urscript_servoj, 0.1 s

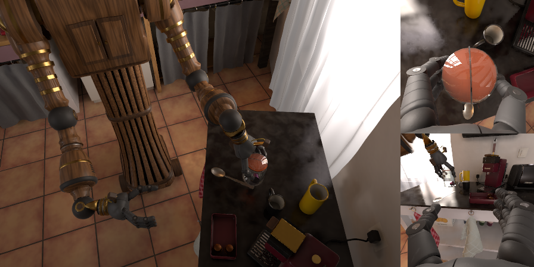R joints 30 -3 44 92 -72 -20, 663 16 1001, 28 96 -1, 96 -28 6, 106, tips 0 -63 145, 23 61 147, 0 61 147, -23 61 147. L joints 22 14 89 -6 -88 133, 645 416 1003, 37 35 -86, 72 -69 3, 75, tips 0 50 145, 23 -38 147, 0 -43 147, -23 -39 147. Torso joints 907. Camera 1067 69 1870, -58 18 -79, 32 95 -2
servoj([0.5260, -0.0465, 0.7687, 1.6132, -1.2635, -0.3499]) # right
rq_move(41) # right
set_thumb([0.000, -0.063, 0.145]) # right
set_index([0.023, 0.061, 0.147]) # right
set_middle([0.000, 0.061, 0.147]) # right
set_ring([-0.023, 0.061, 0.147]) # right
servoj([0.3825, 0.2514, 1.5593, -0.1050, -1.5390, 2.3174]) # left
rq_move(103) # left
set_thumb([0.000, 0.050, 0.145]) # left
set_index([0.023, -0.038, 0.147]) # left
set_middle([0.000, -0.043, 0.147]) # left
set_ring([-0.023, -0.039, 0.147]) # left
set_torso([0.907])

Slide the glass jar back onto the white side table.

servoj([0.5226, -0.0458, 0.7747, 1.6136, -1.2642, -0.3479]) # right
rq_move(39) # right
set_thumb([0.000, -0.064, 0.145]) # right
servoj([0.4173, 0.2922, 1.4843, -0.1420, -1.5674, 2.4738]) # left
rq_move(133) # left
set_thumb([0.000, 0.022, 0.141]) # left
set_index([0.023, -0.026, 0.145]) # left
set_middle([0.000, -0.025, 0.145]) # left
set_ring([-0.023, -0.026, 0.145]) # left
